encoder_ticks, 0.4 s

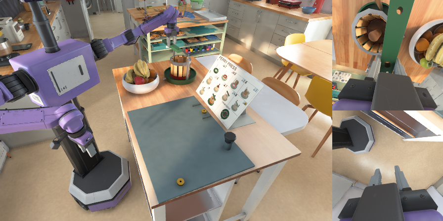R joints 118 59 59 119 -53 -87 -10, 441 -212 1033, 0 8 -100, 100 0 0, 38. L joints 119 99 90 72 -36 -157 5, 306 716 1169, 0 0 -100, -54 -84 0, 36. Torso joints 829. Base. Camera 999 -468 1674, -41 65 -64, 85 53 -1
3387,2719,2715,3402,1445,1056,1936,38,3406,3170,3074,2865,1634,260,2107,36,829,0,0,2048

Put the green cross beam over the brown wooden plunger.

3387,2719,2715,3401,1444,1056,1935,38,3414,3145,3059,2831,1607,288,2075,0,830,0,0,2048
